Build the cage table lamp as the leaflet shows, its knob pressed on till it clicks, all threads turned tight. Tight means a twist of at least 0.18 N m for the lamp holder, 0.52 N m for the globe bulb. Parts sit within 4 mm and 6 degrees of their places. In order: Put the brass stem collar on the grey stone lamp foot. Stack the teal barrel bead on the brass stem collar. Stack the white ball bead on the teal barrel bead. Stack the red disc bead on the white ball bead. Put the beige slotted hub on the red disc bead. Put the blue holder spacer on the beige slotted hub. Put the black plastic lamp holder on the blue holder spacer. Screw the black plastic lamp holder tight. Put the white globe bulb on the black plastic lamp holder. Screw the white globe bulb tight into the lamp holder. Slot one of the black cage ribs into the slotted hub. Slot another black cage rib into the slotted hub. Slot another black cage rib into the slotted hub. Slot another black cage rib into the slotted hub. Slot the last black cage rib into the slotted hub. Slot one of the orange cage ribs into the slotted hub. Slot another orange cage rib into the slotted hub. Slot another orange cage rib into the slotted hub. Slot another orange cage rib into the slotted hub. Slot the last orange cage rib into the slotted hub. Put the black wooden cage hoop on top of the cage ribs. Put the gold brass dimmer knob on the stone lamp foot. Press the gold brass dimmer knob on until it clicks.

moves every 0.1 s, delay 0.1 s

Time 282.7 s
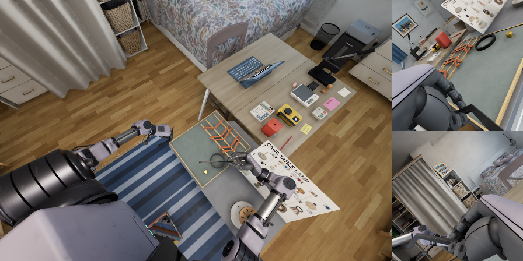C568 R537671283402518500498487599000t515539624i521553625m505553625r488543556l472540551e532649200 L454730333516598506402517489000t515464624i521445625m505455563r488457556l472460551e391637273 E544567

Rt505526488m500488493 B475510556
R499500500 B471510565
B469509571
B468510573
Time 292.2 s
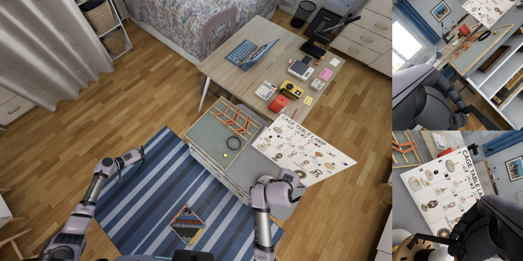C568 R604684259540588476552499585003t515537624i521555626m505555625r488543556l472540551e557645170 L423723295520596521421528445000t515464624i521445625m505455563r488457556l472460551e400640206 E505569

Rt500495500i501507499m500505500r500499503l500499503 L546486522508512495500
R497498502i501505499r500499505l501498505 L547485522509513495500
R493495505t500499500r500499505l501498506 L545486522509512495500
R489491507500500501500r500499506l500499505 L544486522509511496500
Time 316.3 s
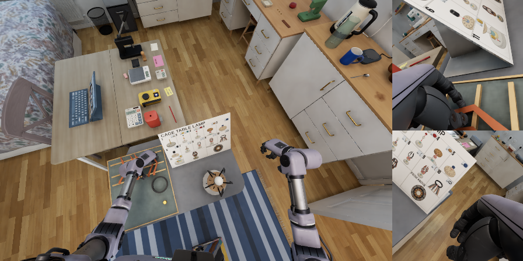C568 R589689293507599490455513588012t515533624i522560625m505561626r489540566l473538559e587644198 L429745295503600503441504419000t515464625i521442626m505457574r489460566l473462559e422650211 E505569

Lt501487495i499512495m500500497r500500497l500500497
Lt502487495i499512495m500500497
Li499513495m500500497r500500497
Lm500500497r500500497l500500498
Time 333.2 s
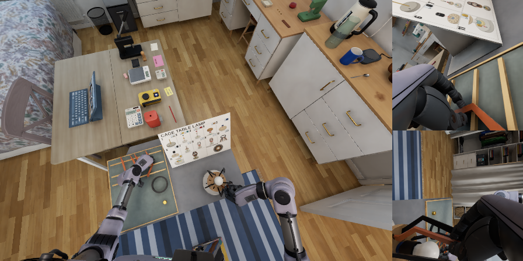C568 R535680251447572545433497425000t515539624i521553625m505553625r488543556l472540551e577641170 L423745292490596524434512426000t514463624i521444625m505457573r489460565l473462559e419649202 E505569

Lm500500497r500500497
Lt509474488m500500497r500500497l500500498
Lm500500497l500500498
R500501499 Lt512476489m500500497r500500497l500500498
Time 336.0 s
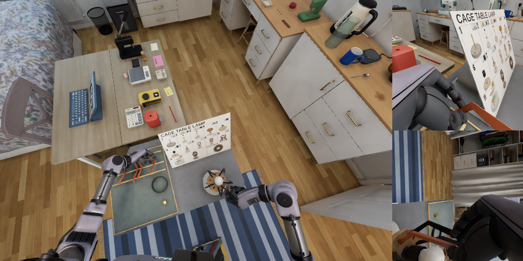C568 R538682248447572545433497426011t514533624i522560626m505559625r489541560l473539554e582639168 L435717290561576476469494405000t515462624i521444625m505456563r488457556l472460551e403644206 E505569

R511473492493504504500r500500504l500499504 L518485497478488475500
R507476502485509508500t500499500l500499503 L519487498478488476500
R503482512478513512500 L519487498478488476500
R499487521474516515500r500500501l500500501 L518487498478488476500
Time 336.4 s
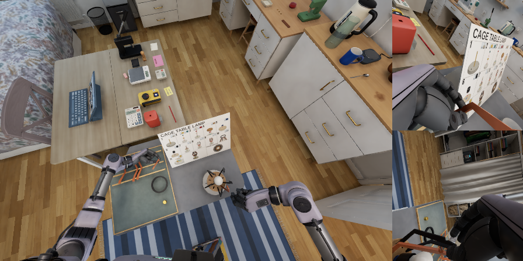C568 R542671246446575538428481434014t515532625i522562626m505562625r489540565l473538559e604625169 L444709288587539470481471406000t515462624i521444625m505456563r488457556l472460551e402644209 E505569

R497490525473517515500 L520488497477489476500
R495493527474516515500 L522489497478490476500
R493496529474516515500 L522490498478490476500
R491499532473516515500 L523490498477490476500
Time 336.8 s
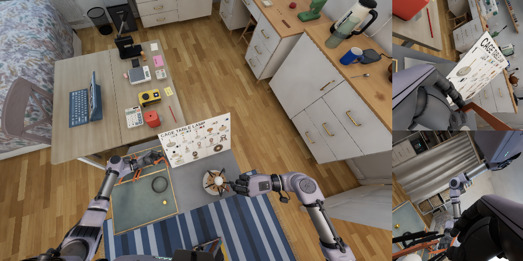C568 R540667257436574522424444468015t515532625i522562626m505562625r489540566l473538559e605629178 L454702287598496480481448417000t515462624i521444625m505456563r488457556l472460551e405645209 E505569

R490501532473515515500 L523490499477491476500
R489502533473514516500 L525491501476492475500
R489503533473513516500 L526491503476493475500
R489504534472512515500 L527491504477495476500
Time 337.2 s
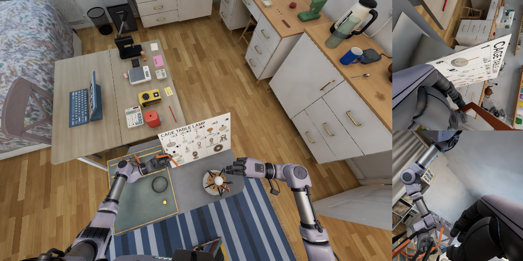C568 R535667270423563509438423512015t515532625i522562626m505562625r489540566l473538559e593639187 L464697288590457502468430436000t515462624i521444625m505456563r488457556l472460551e412648208 E505569

R488505533471511515500 L527492505477496476500
R487506534471509516500 L528492507477497475500
R487507534472508517500 L528492507477498475500t506474488i498527485m500499500
R486507534472508517500 L528492509477499475500
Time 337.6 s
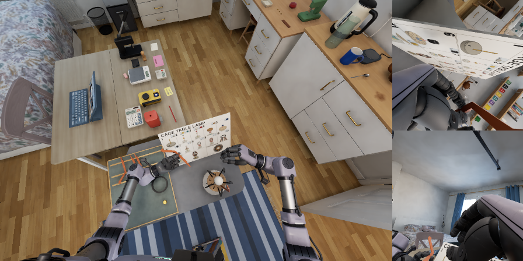C568 R530669284410544497461425553015t515532625i522562626m505562625r489540566l473538559e581647196 L475692292568432526444428458000t515462624i521444625m505456563r488457556l472460551e422650208 E505569

R486507532472507517500 L529491509477500474500
R488507530474505517500 L530491510477501474500
R489507526477504516500 L531491511477502474500
R492505519484503511500 L529492512478502474500
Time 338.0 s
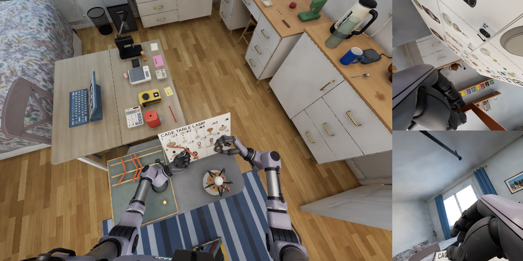C568 R524671298402516492484445582015t515532625i522562626m505562625r489540566l473538559e571650207 L487688297539424552419445481000t514462624i521444625m505455563r488457556l472460551e434652208 E505569

R494503513489502507500 L528492511478502474500
R497502507494502504500 L527492511480503476500
L524493510483503479500
L517494508487502484500
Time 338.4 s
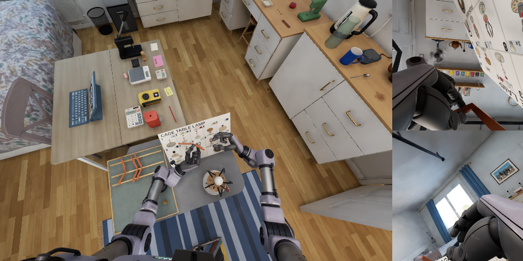C568 R521672303400505493492457590015t515532625i522562626m505562625r489540566l473538559e566650211 L498685303515434573403475497000t514462624i521444625m505455563r488457556l472460551e445652209 E505569

L511496505491501490500
L505499502496501495500
hold
L500500500
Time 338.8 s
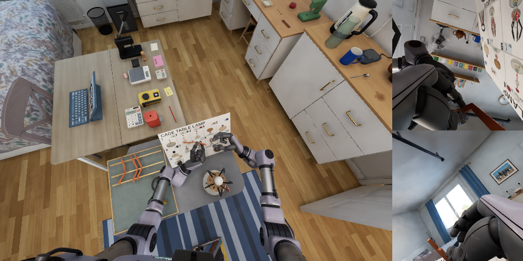C568 R521672303400505494492457590015t515532625i522562626m505562625r489540566l473538559e566650211 L502684305507441580401489501000t514462624i521444625m505455563r488457556l472460551e450652209 E505569

hold
R499500500 Lt509474488
R492500499500500499500
R484500498500501498500
R481500498500501498500
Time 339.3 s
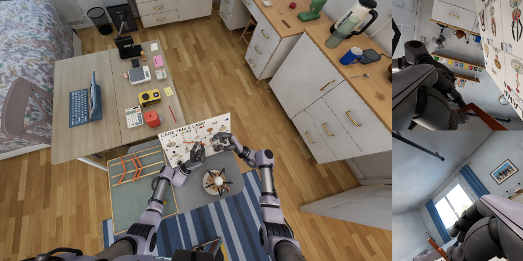C568 R520672302400506494492456590015t515532625i522562626m505562625r489540566l473538559e565651210 L502684305508441580401489501000t515462624i521444625m505455563r488457556l472460551e450652210 E505569

R481501498500501498500
R483501499
R485501499
R489501500
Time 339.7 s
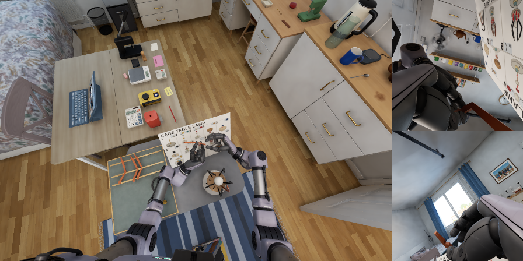C568 R512672302400509495492457590015t515532625i522562626m505562625r489540566l473538559e559652208 L501684305508441580401489501000t515462624i521444625m505455563r488457556l472460551e450652210 E505569

R493501500t500502500i500497500m500498500
R497500500t500506500i499494500m500495500
Rm500495500
Rt500505500i499493500m500495500
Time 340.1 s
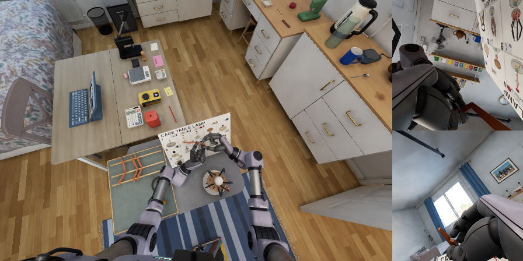C568 R509672302401509495492457590011t515534625i522559626m505560625r489540566l473538559e556652208 L502684305508441580401488501000t515462624i521444625m505455563r488457556l472460551e450652210 E505569

Rt500505500i499494500m500495500
Rt500503500m500495500
Rt500506498i500495498m500498499
Rt502517493i499490496m500494496r500500498l500500498
